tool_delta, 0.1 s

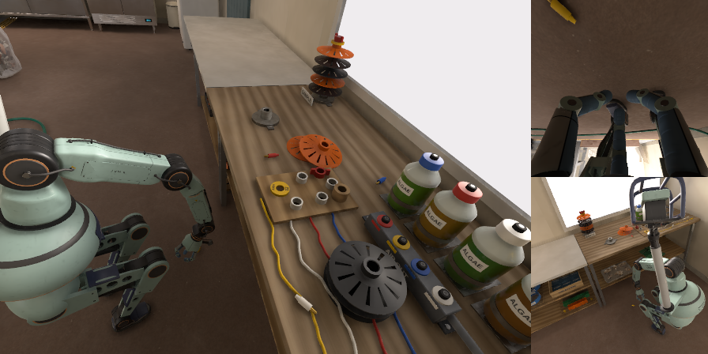R -284 1181 677, -45 88 -15, -15 -24 -96, 25, tips 0 -21 147, 17 10 146, -18 10 147. Base. Camera 1324, 7 67 74, 99 -10 0

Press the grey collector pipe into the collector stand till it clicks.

R522482483508515498510t500495500i504503500m496503500 B500500500
